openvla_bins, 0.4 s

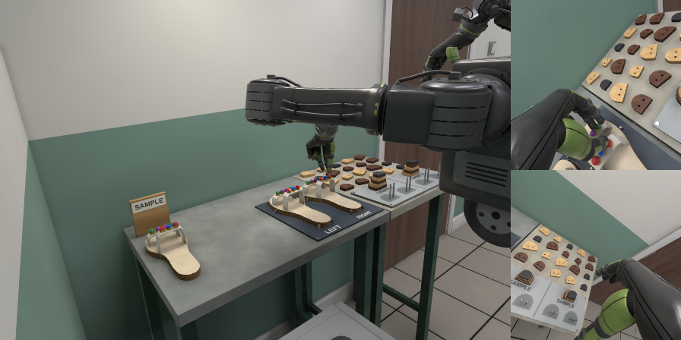R 573 -278 980, 7 95 30, -44 -24 86, 96, tips 15 -12 123, 21 106 124, 4 106 125, -13 107 122, -28 104 102. L 233 -9 1040, 15 94 30, 17 28 -95, 17, tips 16 -30 125, 24 -62 125, 6 -62 126, -10 -40 66, -21 -39 59. Camera 424, -7 -95 -30

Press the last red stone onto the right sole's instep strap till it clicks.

128 128 127 128 128 128 255 128 128 128 128 128 128 128 128 128 128 128 128 128 128 128 128 127 127 128 128 128 43 127 127 128 128 128 128 128 128 128 128 128 128 128 128 128
